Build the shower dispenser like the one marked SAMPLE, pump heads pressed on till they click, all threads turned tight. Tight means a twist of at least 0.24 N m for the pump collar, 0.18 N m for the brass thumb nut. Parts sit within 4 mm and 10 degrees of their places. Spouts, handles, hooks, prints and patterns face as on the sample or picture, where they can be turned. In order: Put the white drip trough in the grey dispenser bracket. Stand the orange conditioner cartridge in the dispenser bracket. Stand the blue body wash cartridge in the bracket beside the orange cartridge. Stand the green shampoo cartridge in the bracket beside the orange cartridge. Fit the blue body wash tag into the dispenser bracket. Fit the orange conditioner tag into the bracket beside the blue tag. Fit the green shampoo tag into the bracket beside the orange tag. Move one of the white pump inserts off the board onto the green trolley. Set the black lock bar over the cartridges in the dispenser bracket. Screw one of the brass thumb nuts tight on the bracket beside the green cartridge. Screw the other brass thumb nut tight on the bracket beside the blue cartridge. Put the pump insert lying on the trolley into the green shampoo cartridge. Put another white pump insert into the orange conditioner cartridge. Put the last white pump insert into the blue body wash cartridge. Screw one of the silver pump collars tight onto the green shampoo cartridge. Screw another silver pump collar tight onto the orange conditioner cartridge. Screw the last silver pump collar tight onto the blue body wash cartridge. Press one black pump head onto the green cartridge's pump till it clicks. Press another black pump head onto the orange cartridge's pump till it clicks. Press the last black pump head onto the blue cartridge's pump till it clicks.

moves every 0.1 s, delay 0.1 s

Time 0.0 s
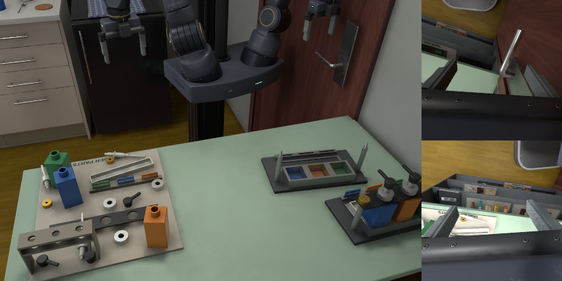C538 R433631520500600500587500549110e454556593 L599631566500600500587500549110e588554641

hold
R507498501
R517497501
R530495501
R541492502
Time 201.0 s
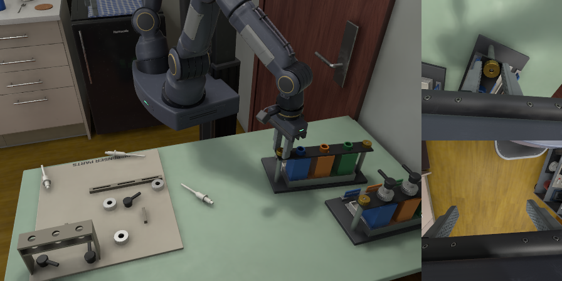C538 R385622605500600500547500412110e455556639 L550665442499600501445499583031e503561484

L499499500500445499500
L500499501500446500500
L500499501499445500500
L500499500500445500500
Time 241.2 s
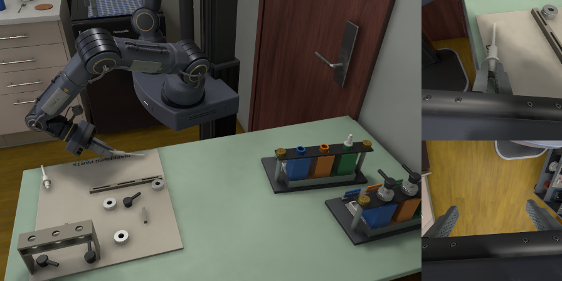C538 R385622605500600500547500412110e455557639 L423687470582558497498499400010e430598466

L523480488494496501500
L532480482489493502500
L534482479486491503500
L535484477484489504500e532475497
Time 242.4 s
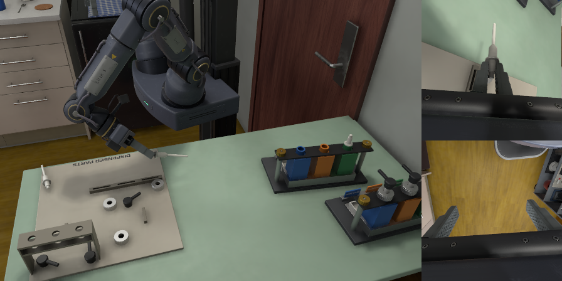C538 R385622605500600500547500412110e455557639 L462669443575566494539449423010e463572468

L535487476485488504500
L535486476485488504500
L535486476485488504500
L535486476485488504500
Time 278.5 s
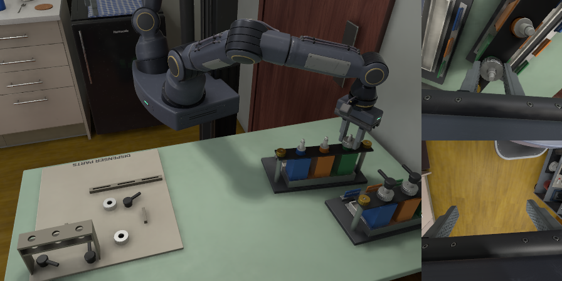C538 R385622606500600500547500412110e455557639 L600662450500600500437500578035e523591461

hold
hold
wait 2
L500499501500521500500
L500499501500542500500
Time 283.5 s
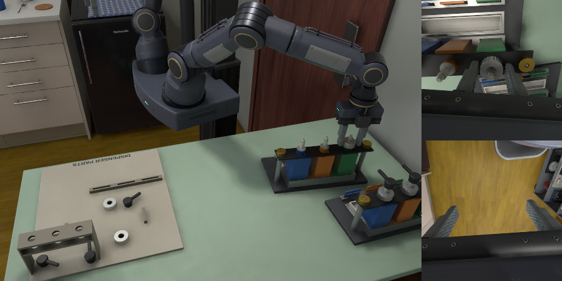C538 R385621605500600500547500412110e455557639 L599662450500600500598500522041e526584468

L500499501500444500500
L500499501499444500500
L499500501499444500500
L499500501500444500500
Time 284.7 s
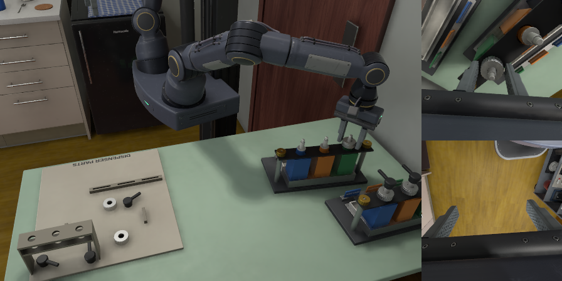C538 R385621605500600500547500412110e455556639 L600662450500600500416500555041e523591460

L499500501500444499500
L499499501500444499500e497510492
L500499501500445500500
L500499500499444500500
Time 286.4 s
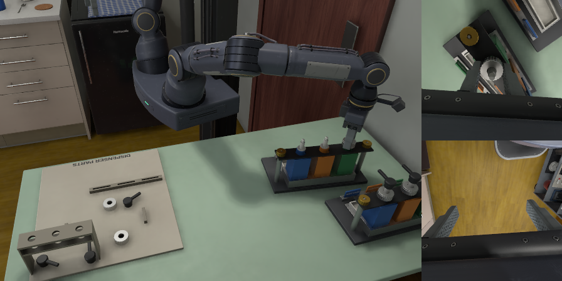C538 R385621605500600500547500412110e455557639 L599662450500600500448500415034e522598455

L500499501500542500500e500497502
L500499501500552500500
L500500501500553500500
L499500501500554499500
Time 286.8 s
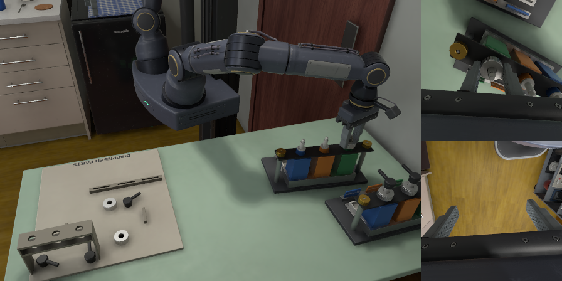C538 R385621605500600500547500412110e455556639 L600662450500600500406500465034e522596457

L499500501500555499500
L500499501500554500500
L500499501500554500500e502496504
L500500501500554500500
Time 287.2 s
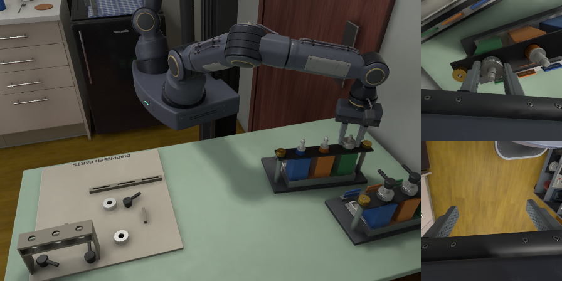C538 R385622605500600500547500412110e455556639 L599662450500600500406500533034e522593459

L499500501501555499500
L500500501501554499500
L500500501500554500500
L500500501500555500500
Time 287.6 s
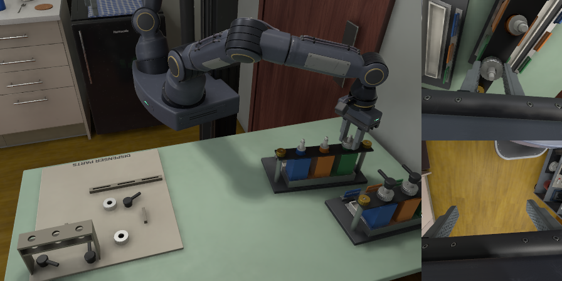C538 R385622605500600500547500412110e455557639 L599662450500600500456500590034e523590461

L500500501500555499500
L500500501500555499500
L500500501501554500500
L500500501501554500500
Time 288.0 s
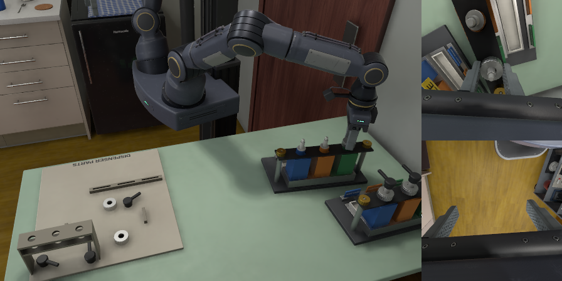C538 R385622605500600500547500412110e455557639 L599662450500600499533501594034e524587464

L500500501500555499500
L500500501500555499500e501496504
L500500501501555499500
L500500501501555500500
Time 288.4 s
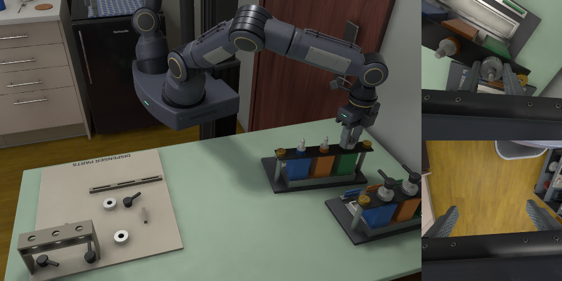C538 R385621605500600500547500412110e455557639 L599663450500600500594500534034e526585467

L500500501500554500500
L500500501500553499500
L500500501500554499500
L500500501500555499500
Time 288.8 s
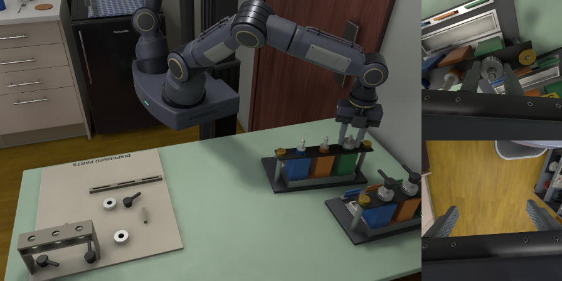C538 R385622605500600500547500412110e455557639 L599663450499600500594500466034e527583470

L500500501500554499500
L500500501500554499500
L500500501500554499500
L500500501500554499500
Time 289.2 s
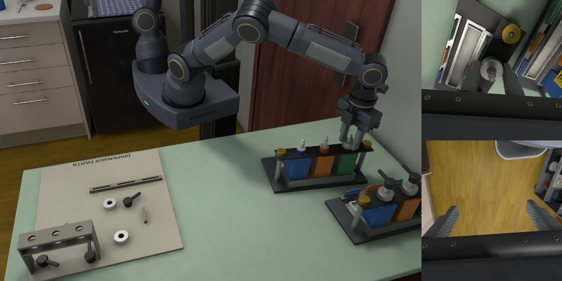C538 R385622605500600500547500412110e455557639 L599663450500600500543500410034e528581473

L500500501500551499500
L500500501500532500500
L500500501500512500500
L500500501500502499500
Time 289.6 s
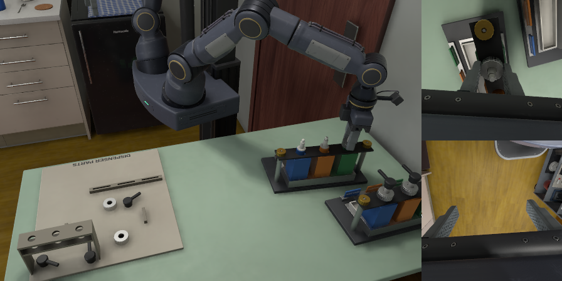C538 R385622605500600500547500412110e455557639 L599663450499600500486500401034e530580476

hold
hold
L500500500500500500510
L500500500500500500507
hold
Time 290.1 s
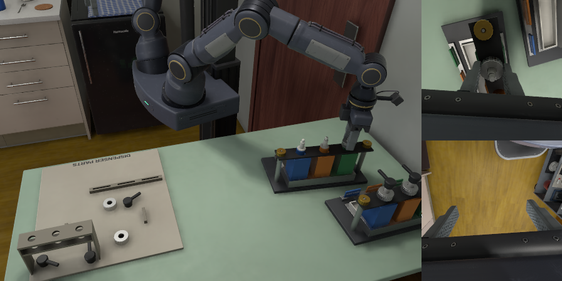C538 R385622605500600500547500412110e455557639 L599663450500600500485500401034e530580476

hold
hold
hold
L499499501500496499500
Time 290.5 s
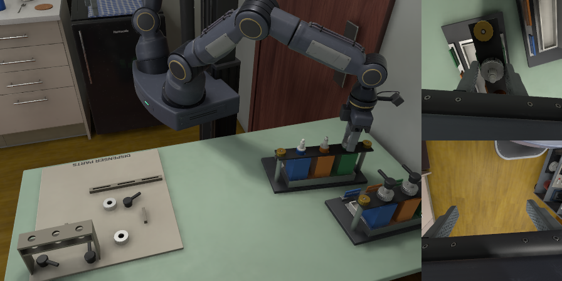C538 R385621605500600500547500412110e455557639 L600663450500600500485500401041e530580476

L499499501500478500500
L499499501500459500500
L499499500500448500500
L499499500500446500500
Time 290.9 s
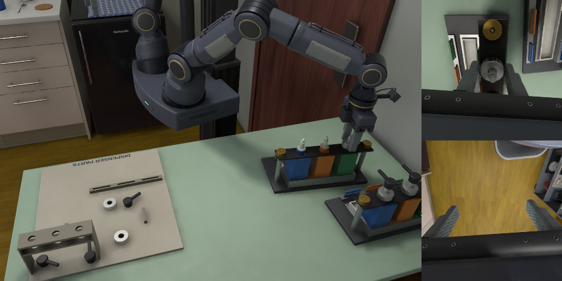C538 R385621605500600500547500412110e455557639 L600663450500600500516500401041e529581474

L499499501500445500500
L499499501500446500500e495505490
L499499501500447500500
L499499500500446500500
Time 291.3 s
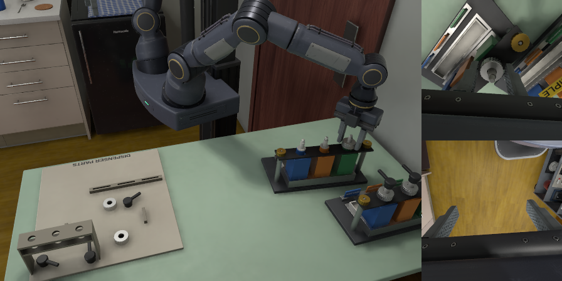C538 R385621605500600500547500412110e455556639 L600663450500600500581500441041e527582471

L500499500500445500500
L500499501500445500500
L499499500499446500500
L499499501499447500500
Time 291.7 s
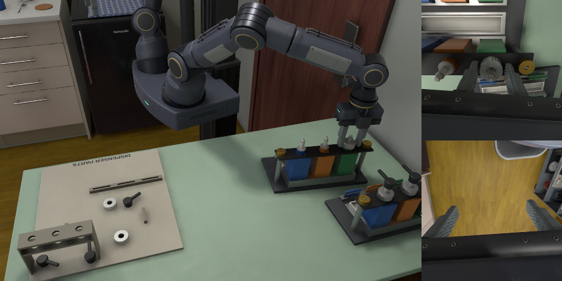C538 R385621605500600500547500412110e455556639 L600663450500600500599500516041e526584468

L499499501500447500500
L499500501500446500500
L499500500500446500500
L499499501500446500500
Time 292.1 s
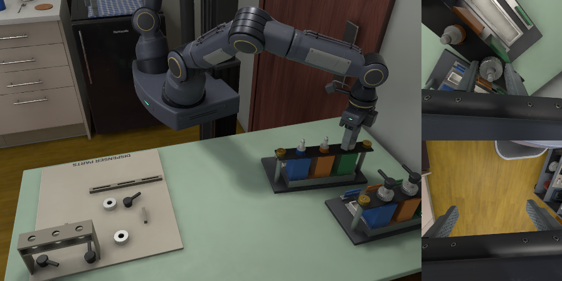C538 R385621605500600500547500412110e455556639 L599663450500600500551500586041e525587465

L500498501500446500500e496508492
L499499501500445500500
L499500500500446500500
L499499501499445500500
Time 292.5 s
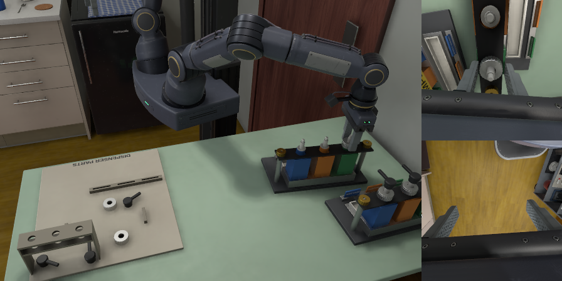C538 R385621605500600500547500412110e455557639 L599663450500600500475500597041e523590462

L500499501499446500500
L499499501500446500500
L499499500500446500500e497510492
L499499501500445500500
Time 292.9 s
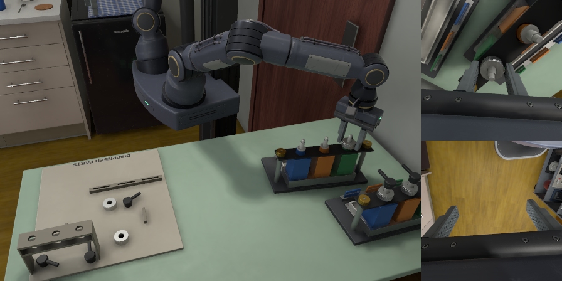C538 R385621605500600500547500412110e455557639 L600663450500600500420500560041e523592460

L499500501500446500500
L500499501500445499500
L499499501500446499500
L499499501500447500500
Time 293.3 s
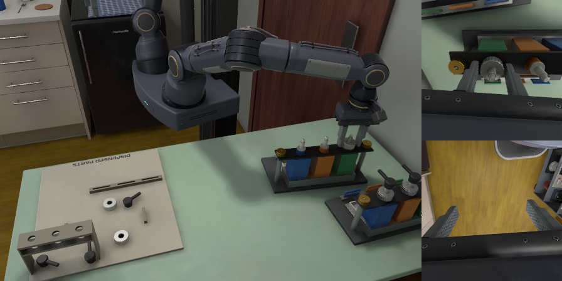C538 R385621605500600500547500412110e455557639 L600663450501600500403501474041e522596457

L500499501499447500500e500509494
L500499501499449500500
L499499500500467500500
L499499500500488500500
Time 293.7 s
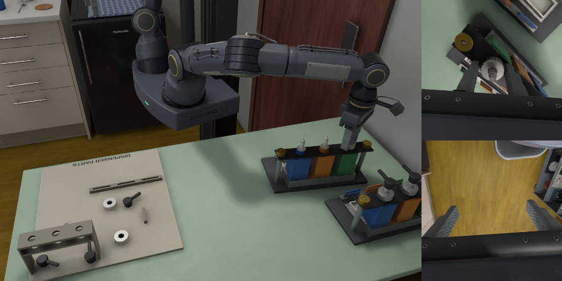C538 R385621605500600500547500412110e455556639 L600663450500600500445500417041e522599455

hold
L499499501500500500491
L499499501
hold
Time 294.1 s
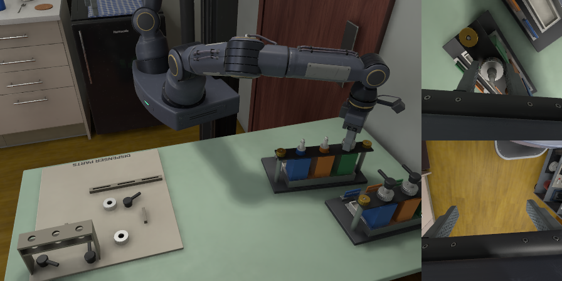C538 R385621605500600500547500412110e455556639 L600663450500600500449500414041e522599455

hold
L500499501500500500495
hold
L499499501500504500500
L499499501500522500500
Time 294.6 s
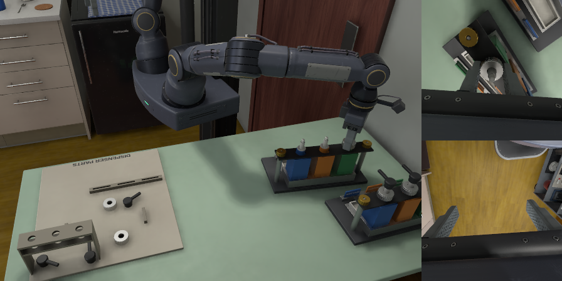C538 R385621605500600500547500412110e455556639 L600663450500600500449500414035e522599455

L499499501500542500500
L500499501500552500500
L500499501500554500500e501494504
L500499501500555500500
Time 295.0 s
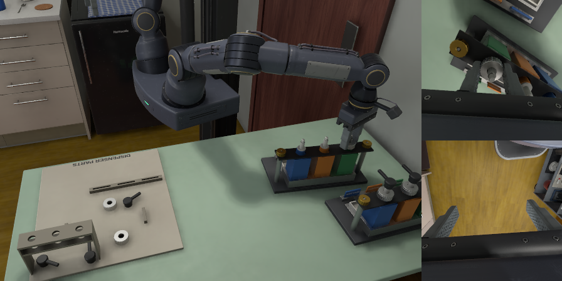C538 R385621605500600500547500412110e455556639 L599663450500600500409500457035e522596457

L499499501500554500500
L499500501500555500500
L500500501500554500500
L500499501500554500500e501495505
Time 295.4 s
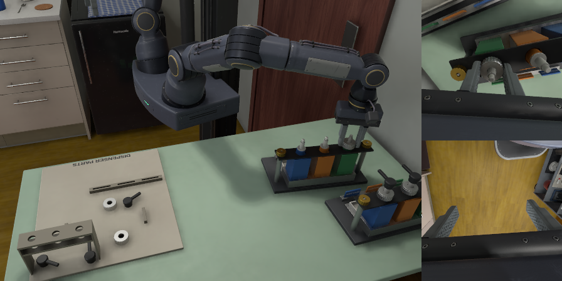C538 R385621605500600500547500412110e455556639 L599663450500600500406500535035e523592459

L500500501500554500500
L500500501500555499500
L500500501500554499500
L500500501500555499500
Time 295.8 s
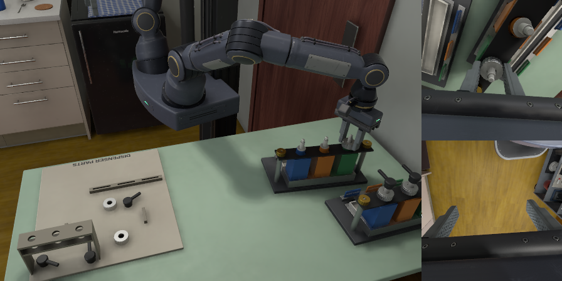C538 R385622605500600500547500412110e455556639 L599663450500600499449500586035e523591461

L500500501501554500500
L500500501501554500500
L500500501500554500500
L500500501500554499500
